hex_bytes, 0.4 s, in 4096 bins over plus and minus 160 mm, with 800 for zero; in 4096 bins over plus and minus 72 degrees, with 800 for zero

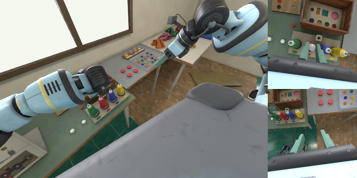R 131 242 381, -40 87 29, 58 -1 82, 52. L -203 402 308, -36 87 35, 69 0 72, 21. Base. Head -30 50. Camera 1363, 0 77 64, 100 0 0

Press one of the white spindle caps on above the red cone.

80080080080080080087C7AC8068958048017F9FDC800800800800800
